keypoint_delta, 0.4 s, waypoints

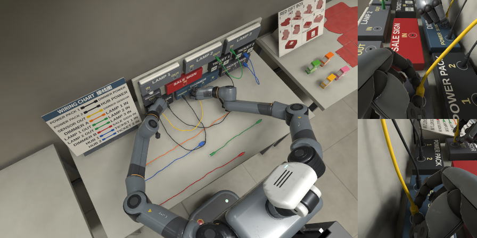R 89 1235 758, -45 62 64, -89 -23 -40, 0, tips 16 34 108, 25 55 110, 6 45 64, -14 43 56. L -119 1127 632, -39 61 69, -76 21 -62, 1, tips 17 -32 108, 24 -53 110, 6 -45 64, -14 -43 56. Base. Camera 1279, 0 90 43, 100 0 0

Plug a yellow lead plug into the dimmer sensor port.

R499501503500500500500500500t506525484i498477482m500500500r500499500 L497500502503499503496501497t503487494i499512492m500500499r500501501
